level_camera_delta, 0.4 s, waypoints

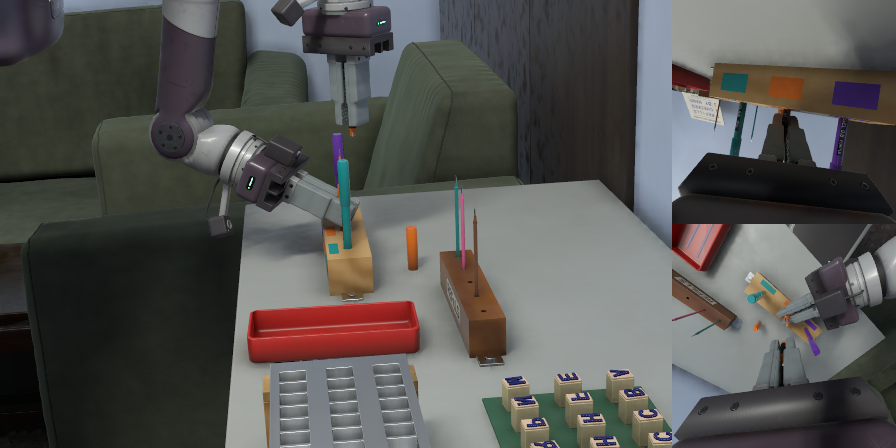R 2 282 1286, 1 100 0, -81 0 59, 8. L -13 398 1277, 86 43 -27, 29 0 96, 9. Base. Camera 466, -2 31 95, 100 6 0

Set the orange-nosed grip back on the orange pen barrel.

R484507492499501501492 L500500500500500500491 B500500500
